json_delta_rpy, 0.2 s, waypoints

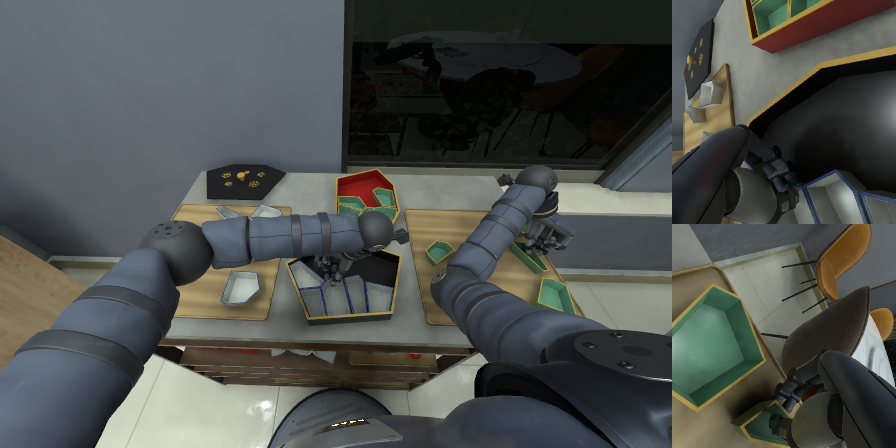R 345 -636 829, -35 16 -92, -17 -98 -11, 5, tips 15 36 124, 23 55 125, 6 56 125, -10 40 66, -22 39 60. L 411 -89 828, -32 33 -89, -94 -20 27, 1, tips 15 -37 124, 24 -53 125, 7 -53 125, -10 -43 56, -22 -42 51. Base. Head -16 49. Camera 125 -21 1371, 63 -18 -75, -27 -96 0

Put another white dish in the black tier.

{"right": {"position": {"x": 0.0, "y": -0.1, "z": 0.1}, "grip": 0.00, "thumb": {"thumb_x": -0.1, "thumb_y": 2.2, "thumb_z": 0.0}, "index": {"index_x": 0.0, "index_y": -4.5, "index_z": -0.6}, "middle": {"middle_x": 0.0, "middle_y": -5.0, "middle_z": 0.0}, "ring": {"ring_x": 0.0, "ring_y": -0.1, "ring_z": 0.0}, "little": {"little_x": 0.4, "little_y": 0.5, "little_z": -0.3}}, "left": {"position": {"x": -0.1, "y": -0.4, "z": 0.1}, "grip": 0.07, "thumb": {"thumb_x": 0.0, "thumb_y": 3.0, "thumb_z": 0.0}, "index": {"index_x": 0.0, "index_y": -4.0, "index_z": 0.0}, "middle": {"middle_x": 0.0, "middle_y": -4.0, "middle_z": 0.0}, "ring": {"ring_x": -0.2, "ring_y": 0.5, "ring_z": -0.4}, "little": {"little_x": 0.5, "little_y": 0.4, "little_z": 0.5}}, "base": {"forward": 0.0, "left": -0.1, "turn_left": 0.0}}
